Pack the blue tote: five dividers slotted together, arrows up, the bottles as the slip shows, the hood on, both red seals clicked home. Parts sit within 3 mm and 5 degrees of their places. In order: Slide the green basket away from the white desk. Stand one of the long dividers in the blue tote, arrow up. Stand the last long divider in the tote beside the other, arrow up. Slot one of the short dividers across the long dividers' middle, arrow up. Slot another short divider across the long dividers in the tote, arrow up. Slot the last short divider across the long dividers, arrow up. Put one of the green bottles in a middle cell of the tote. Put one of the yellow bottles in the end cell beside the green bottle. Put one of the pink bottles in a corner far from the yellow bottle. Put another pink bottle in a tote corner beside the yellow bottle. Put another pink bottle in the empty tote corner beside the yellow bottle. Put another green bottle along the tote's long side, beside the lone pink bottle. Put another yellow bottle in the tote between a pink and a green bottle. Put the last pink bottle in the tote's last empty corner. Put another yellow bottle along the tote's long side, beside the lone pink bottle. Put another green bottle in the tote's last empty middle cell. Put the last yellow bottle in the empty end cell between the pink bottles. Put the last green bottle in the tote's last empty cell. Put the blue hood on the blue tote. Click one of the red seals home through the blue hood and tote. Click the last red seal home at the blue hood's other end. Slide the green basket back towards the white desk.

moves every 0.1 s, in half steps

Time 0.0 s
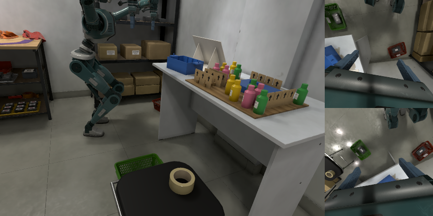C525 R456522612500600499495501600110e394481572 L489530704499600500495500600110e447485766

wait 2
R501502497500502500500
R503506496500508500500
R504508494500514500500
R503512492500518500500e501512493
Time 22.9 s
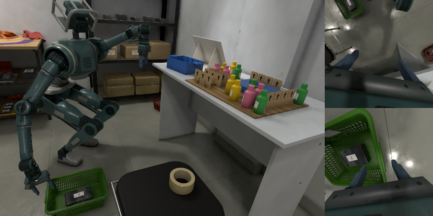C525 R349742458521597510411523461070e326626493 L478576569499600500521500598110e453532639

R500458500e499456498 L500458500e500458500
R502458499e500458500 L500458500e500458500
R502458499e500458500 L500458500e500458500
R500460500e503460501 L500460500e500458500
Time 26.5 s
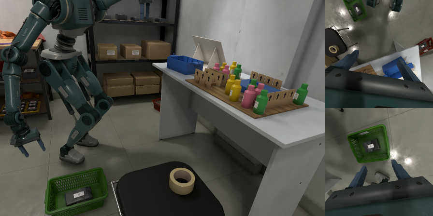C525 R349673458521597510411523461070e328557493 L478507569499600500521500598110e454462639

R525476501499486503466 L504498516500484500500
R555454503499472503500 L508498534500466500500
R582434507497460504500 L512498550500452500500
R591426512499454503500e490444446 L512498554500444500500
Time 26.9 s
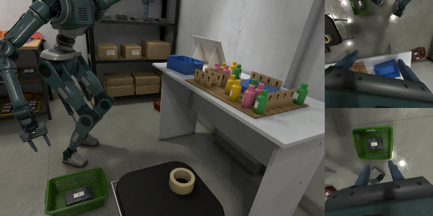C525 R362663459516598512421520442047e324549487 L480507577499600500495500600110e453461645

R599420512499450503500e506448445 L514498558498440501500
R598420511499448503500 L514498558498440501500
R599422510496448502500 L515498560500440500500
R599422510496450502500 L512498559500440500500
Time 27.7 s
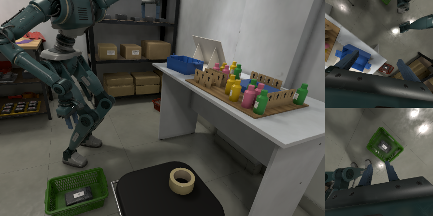C525 R400632463503599514476515404036e338534467 L485506600500600499423500564110e448459665

R598422508496450500500 L513500561500440500500
R598422508497450499500 L512498559500440500500
R598422508497450499500 L512498559500440500500
R599422510497450499500 L514498558501440502500e481496532
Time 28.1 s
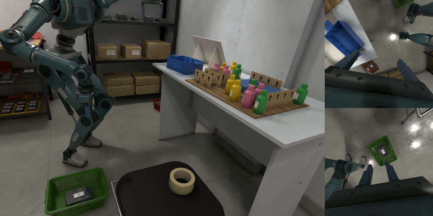C525 R423613465498599511517511402036e351535465 L488506614500600499402500520110e445459674

R598422508496450497500 L515498560501442502500
R600422507496448497500 L514498558500442500500
R600422507496448497500e591512512 L513498561500440500500
R600422507496450497500e596506516 L513498561500440500500
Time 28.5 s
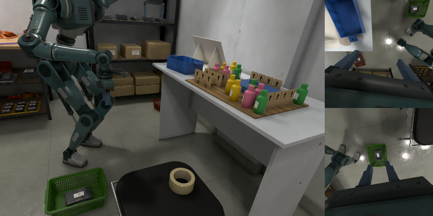C525 R444597467495600507552509415036e369538466 L491506627500600500403500477110e441459681

R600422507496450497500e599496517 L515498560500440500500
R601420509495450496500e601484518 L514498558500440500500
R601420509495450496500e601474522 L512500559500440500500
R600420507497450495500e601464527 L512498559500442500500
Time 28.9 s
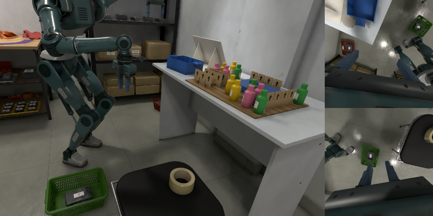C525 R465580469496600503579505439036e390535470 L494505639500600500422500437110e437460687

R600422507497450495500 L514500558500442500500
R601424509497450495500 L513500556500444500500
R599424510497450495500 L511498548500454500500
R597426509497452495500 L507498535500466500500
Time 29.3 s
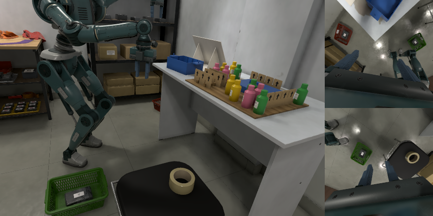C525 R483566471497600501594503466036e411523478 L496505649500600500447500415110e434461691

R580438506500460496500 L505500518500480500500
R559454506500470496500
R532476501498482496500 L500500500
hold
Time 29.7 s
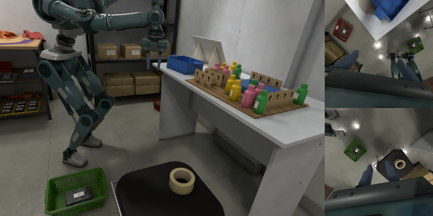C525 R496555472500600500599500489036e423511487 L497505651500600500455500411110e434461692

hold
R500502500
hold
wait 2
R503502501
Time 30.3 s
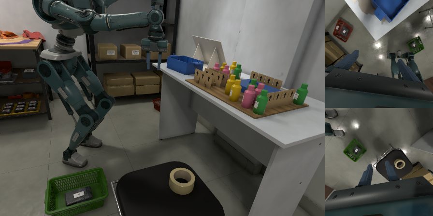C525 R496555472500600500599500489036e423511487 L496505651500600500455500411110e434461692

hold
hold
hold
hold
Re496490493
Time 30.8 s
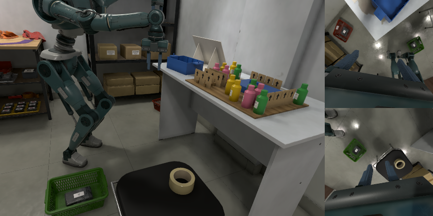C525 R496556472500600500599500489036e423511488 L496505651500600500455500411110e434461692

Re496482488
Re496478488
Re497478490
Re497476490
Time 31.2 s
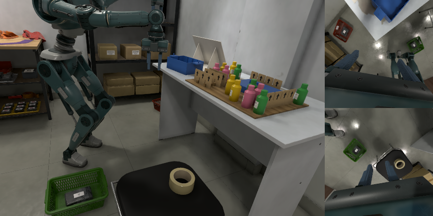C525 R496556472500600500599500489036e423507486 L496505651500600500455500411110e434461692

R500500500e498476492
Re499474494
Re500476496
R498500501e500478496
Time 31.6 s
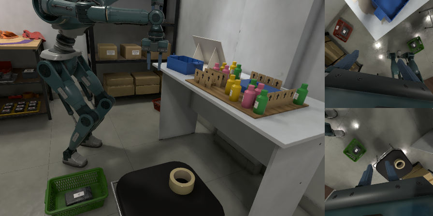C525 R496556472500600500599500488036e422502484 L496505651500600500455500411110e434461692

Re500476500
Re503474501
hold
hold
hold
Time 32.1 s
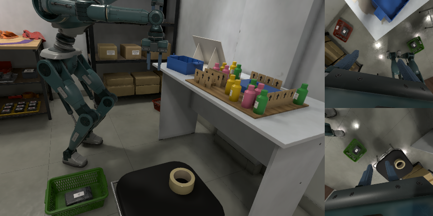C525 R496556472500600500599500489036e422500484 L496505651500600500455500411110e434460692

hold
hold
B502501501
B509505505
B519512512
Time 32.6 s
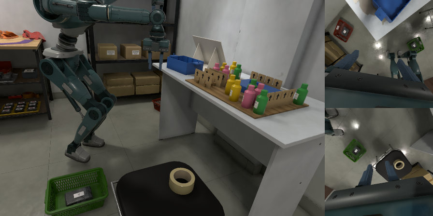C525 R499555474500600500599500489036e424500485 L498505653501600500456500410110e435460693

R504502503 B529519519
B538525525
B546530529
B552534533
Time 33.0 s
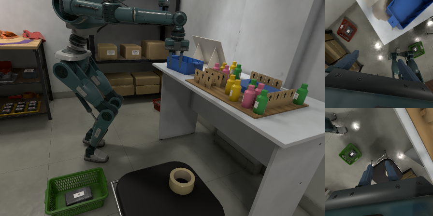C525 R526556492500600500600500497036e447500496 L511505671501600500463500407110e444460705

B555536535
B556537536
B555537536
B552535534
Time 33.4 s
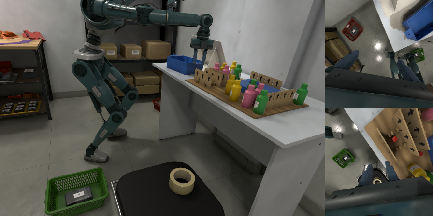C525 R562556521500600500600500508036e483500516 L528505697500600500473500404110e458460723

B548531531
B541526526
B532521521
B522515515
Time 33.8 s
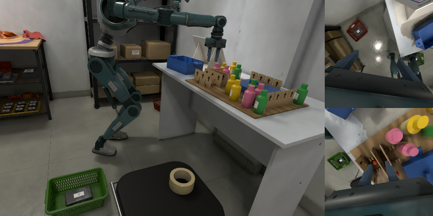C525 R584556543500600500599500515036e508500534 L538505716500600499480500402110e466460739

B512508508
B505501503
B503496502
B506491504
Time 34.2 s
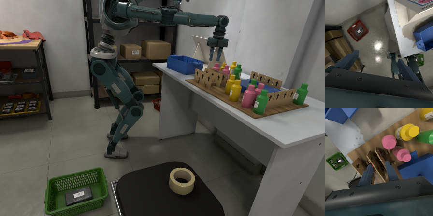C525 R587555545500600500599500516036e513500537 L539505718500600500481500402110e468460741

B510487507
B514483509
B517479512
B520476514
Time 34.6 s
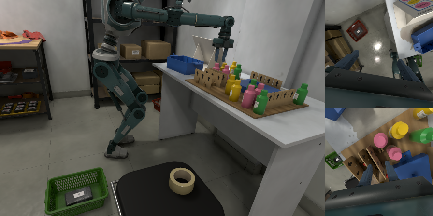C525 R596555543500600500598500519036e520500533 L543505714500600500484500401110e471460736

B522472515
B524469517
B527467518
B529465520
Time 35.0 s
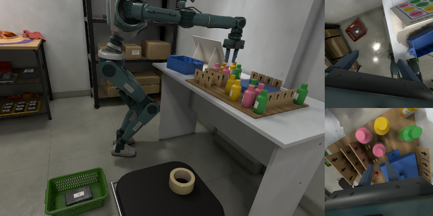C525 R612555539500600500597500524036e536500526 L550505707501600500489500401110e476460726

B530463520
B530462521
B530462521
B531462522
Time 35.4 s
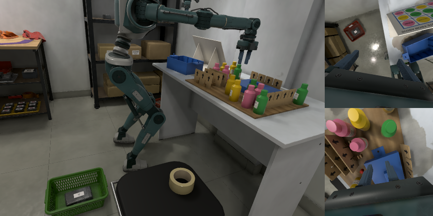C525 R630556536500600500596500530036e555500518 L558505700500600500495500400110e483460714

B531462521
B530462521
B528464520
B527466519
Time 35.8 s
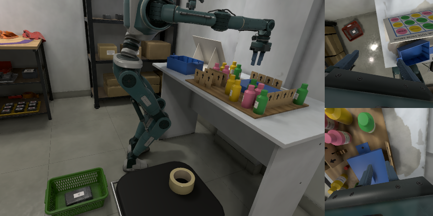C525 R649556534500600500594500535036e575500511 L567505693500600500501500400110e491460703

B525469517
B523471516
B520474514
B518477512
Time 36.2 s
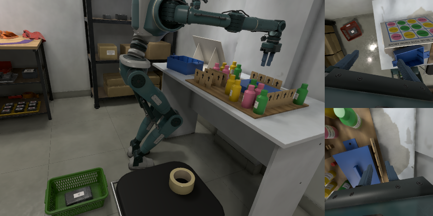C525 R661556533500600500592500539036e591500507 L573505689500600500505500400110e498460694

B514482510
B511486508
B508490506
B505494503
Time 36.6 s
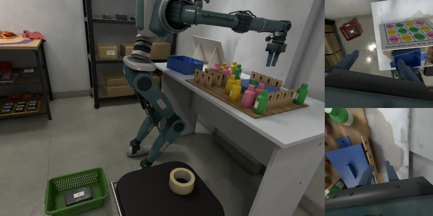C525 R669556533500600500591500542036e599500505 L577505687500600500507500400110e502460690

hold
hold
hold
hold
hold
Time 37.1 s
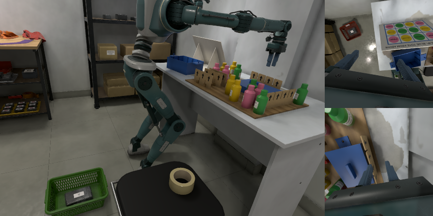C525 R669556533500600500591500542036e600500505 L577505687500600500507500400110e502460690

R484520481500500500486
R468542465500502500500
R465558457
R473562469
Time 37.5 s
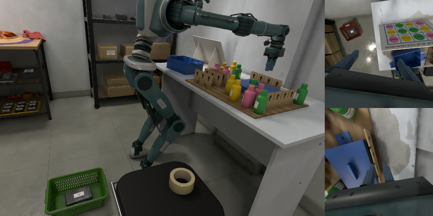C525 R665563527500600500591500541022e598504494 L577505686500600500507500400110e503460690

R485562483
R495556494500500500478
R500536500
hold
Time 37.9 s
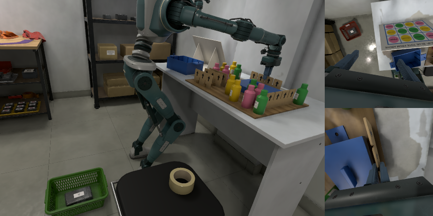C525 R663574525500600500591500541004e596509492 L577505687500600500507500400110e503460690

R500502500
hold
hold
R500466500
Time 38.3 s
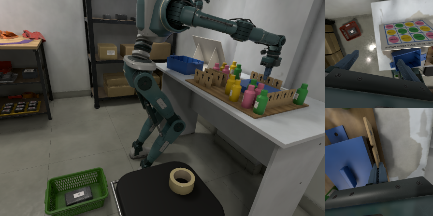C525 R663574525500600500591500541003e596509492 L577505687500600500507500400110e503460690

R500428500
R496394505
R482386509
R455396526500498500500
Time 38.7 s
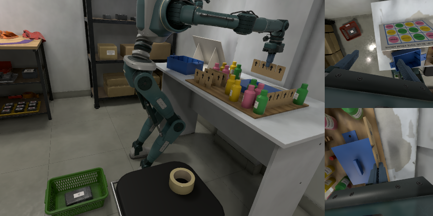C525 R660552527501600500591499541003e596501489 L577505687500600500507500400110e503460690

R424420541501496502500
R404454554499496503500
R392480560499496503500
R386496563501496502500
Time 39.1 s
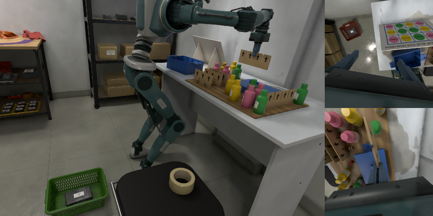C525 R640544538501600500590500544003e593498481 L577505687500600500507500400110e503460690

R386500563501496502500
R387502565501494502500
R389502568
R392502574501496502500
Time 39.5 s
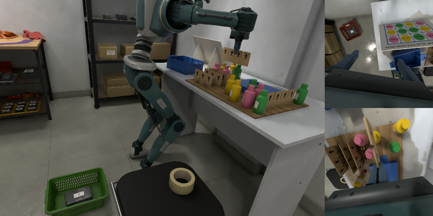C525 R617544551501600500589499546003e593499480 L577505687500600500507500400110e503460690

R393502577499494503500e521496545
R398502582499494503500
R403500586501494502500
R405500591501494502500
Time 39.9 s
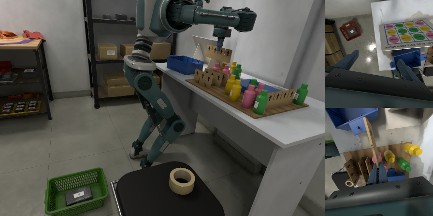C525 R596544568500600500586500550003e597498492 L577505687500600500507500400110e503460690

R409500594501494502500
R415500598
R421500599501496502500
R425498604501494502500
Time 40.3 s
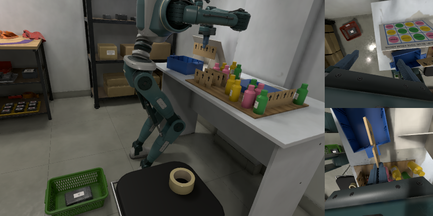C525 R578544589499600499585501553003e601499515 L577505687500600500507500400110e503460690

R426498605502494499500
R428498605502494499500
R432500600
R445500585501496502500
